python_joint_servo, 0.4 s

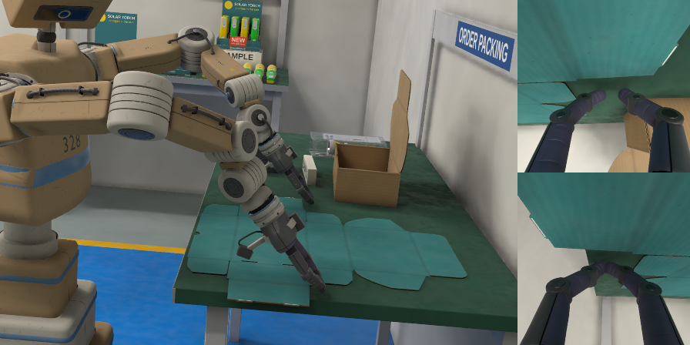R joints 111 30 -122 91 -46 -21 58, 606 -265 803, 63 -1 -77, 1 100 0, 0, tips 0 -5 146, 0 8 147. L joints 111 29 -124 90 -45 -20 59, 609 258 803, 64 0 -77, 0 100 0, 14, tips 0 26 146, 0 -5 147. Torso joints 352. Base. Camera 488 -1576 1347, 0 97 -26, 100 2 8
right.servo_j([1.933, 0.529, -2.137, 1.580, -0.797, -0.360, 1.016])
right.gripper.move(0.000)
right.move_thumb(0.000, -0.005, 0.146)
right.move_index(0.000, 0.008, 0.147)
left.servo_j([1.942, 0.510, -2.157, 1.569, -0.777, -0.345, 1.021])
left.gripper.move(0.014)
left.move_thumb(0.000, 0.026, 0.146)
left.move_index(0.000, -0.005, 0.147)
torso.move(0.352)
base.move(0.000, 0.000, 0.000)

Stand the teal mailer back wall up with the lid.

right.servo_j([1.909, 0.526, -2.146, 1.573, -0.773, -0.377, 1.008])
right.move_thumb(0.000, 0.001, 0.143)
right.move_index(0.000, -0.001, 0.142)
left.servo_j([1.896, 0.518, -2.127, 1.552, -0.774, -0.369, 0.991])
left.gripper.move(0.006)
left.move_thumb(0.000, 0.017, 0.146)
left.move_index(0.000, -0.004, 0.147)
